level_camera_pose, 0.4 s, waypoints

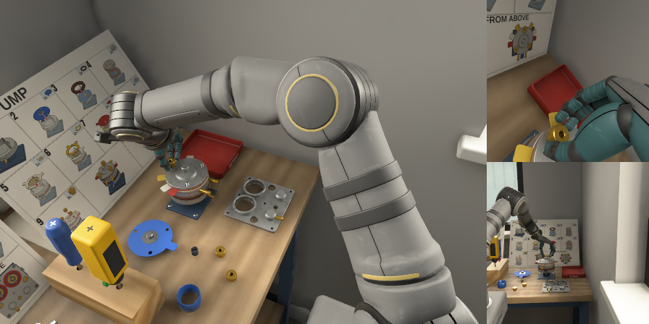R -167 531 565, -1 100 -2, 27 2 96, 22, tips 13 22 105, 20 56 106, 6 56 105. Base. Camera 638, -2 69 72, 100 3 0
R458633391499600498527502596022t500500500i500500500m500500500 B500500500

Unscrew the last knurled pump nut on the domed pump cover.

R458633391500600499581500558022i500501500
